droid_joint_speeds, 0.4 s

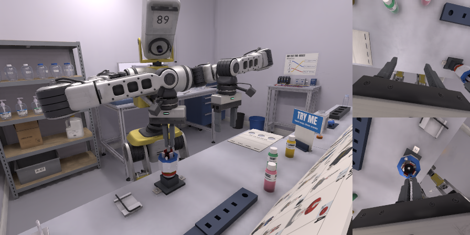R joints 88 38 -81 122 -87 97 122, 344 -105 141, 0 0 -100, -61 -79 -1, 7. L joints 108 38 -100 117 -77 85 -96, 368 116 161, 0 0 -100, 12 -99 0, 72. Torso joints 423. Base. Camera 860 -354 394, -84 45 -28, 48 87 -4

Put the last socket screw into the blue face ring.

[-0.01, -0.03, -0.03, -0.01, -0.03, 0.01, 0.00, 1.00, 0.00, 0.00, 0.00, 0.00, 0.00, 0.00, 0.00, 0.35, 0.000, 0.000, 0.000, 0.000]
